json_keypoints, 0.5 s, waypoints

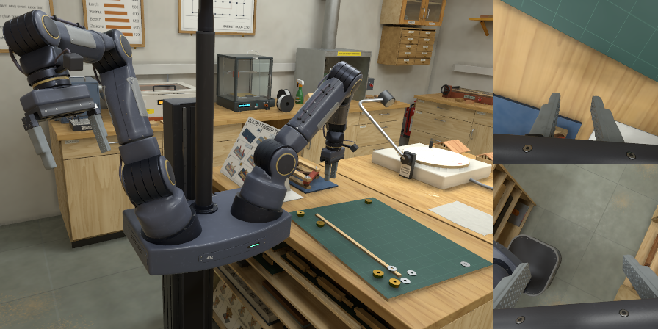R 254 -389 441, 35 20 -91, 50 -86 0, 110. L -108 609 107, -1 1 -100, 27 -96 -1, 36. Base. Camera 998 -489 675, -80 50 -33, 52 86 4
{"right": {"points": [211.5, -413.4, 550.5, 221.1, -332.9, 440.6, 286.6, -445.2, 441.1]}, "left": {"points": [-106.9, 608.0, 226.5, -100.0, 581.6, 106.3, -115.1, 635.8, 106.7]}, "base": [0.0, 0.0, 0.000]}

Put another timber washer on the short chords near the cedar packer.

{"right": {"points": [212.1, -413.4, 550.5, 221.6, -332.9, 440.7, 287.1, -445.2, 440.9]}, "left": {"points": [91.0, 623.3, 226.0, 98.3, 596.7, 105.9, 83.2, 650.8, 106.1]}}
